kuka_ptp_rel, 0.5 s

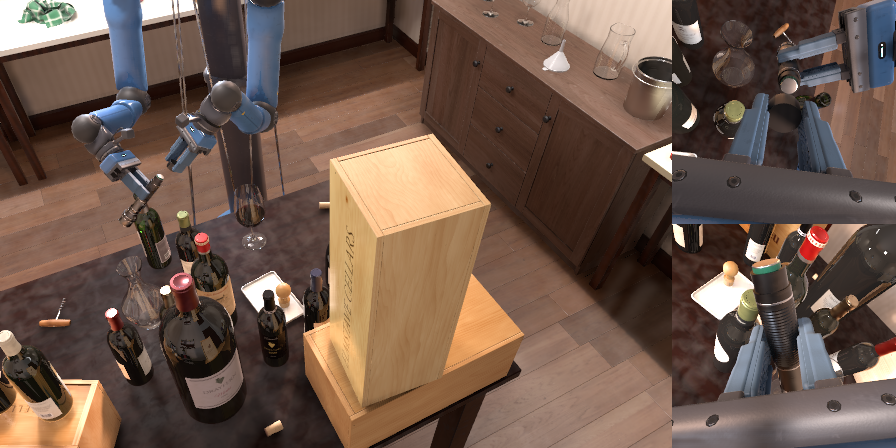R joints -5 14 104 46 -82 94, 585 -9 1147, 39 75 -54, 85 -7 51, 27. L joints -2 18 123 37 -107 163, 541 69 1223, 38 -59 -72, -71 -68 19, 29. Torso joints 830. Base. Camera 1592 647 2188, -68 -10 -73, -16 99 1

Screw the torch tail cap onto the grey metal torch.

R: GRIP(0.3)
L: PTP_REL {A1 -2.59, A2 -0.06, A3 -3.36, A4 -1.42, A5 3.77, A6 0.70}
L: GRIP(0.0)
